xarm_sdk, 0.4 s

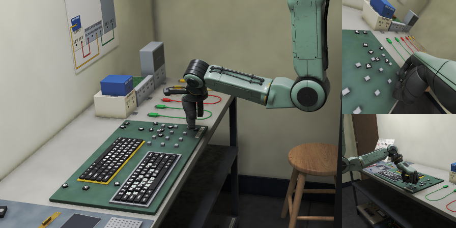R 452 -93 39, 1 1 -100, 45 -89 0, 10, tips 22 35 129, 23 77 131, 8 52 89, -14 48 80. Camera -204 1417 782, 40 -83 -39, -91 -41 -7
arm.set_servo_cartesian([451.9, -93.2, 39.1, -179.7, -0.7, 27.0])
arm.set_gripper_position(74)
arm.move_thumb(21.8, 35.4, 129.0)
arm.move_index(23.3, 76.9, 131.0)
arm.move_middle(8.2, 52.0, 89.1)
arm.move_ring(-13.6, 48.3, 79.5)

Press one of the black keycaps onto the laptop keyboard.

arm.set_servo_cartesian([435.5, -120.2, 31.7, -179.9, 0.0, 14.3])
arm.set_gripper_position(73)
arm.move_thumb(21.9, 35.6, 129.7)
arm.move_index(23.1, 77.2, 130.7)
arm.move_middle(8.1, 52.6, 89.3)
arm.move_ring(-13.6, 48.2, 79.2)
